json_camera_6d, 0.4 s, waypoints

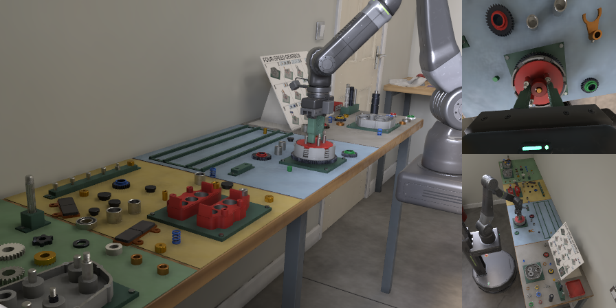R 248 -48 1495, -3 96 27, 64 -19 75, 33. Base. Camera 1283, 3 -96 -27
{"arm": {"position": [0.248, -0.048, 1.495], "rotation": [-0.770, -0.193, 0.608, 0.637, -0.194, 0.746], "gripper": 0.033}, "base": [0.000, 0.000, 0.000]}

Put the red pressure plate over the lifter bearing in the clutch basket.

{"arm": {"position": [0.248, -0.048, 1.495], "rotation": [-0.770, -0.194, 0.607, 0.637, -0.187, 0.748], "gripper": 0.048}, "base": [0.000, 0.000, 0.000]}
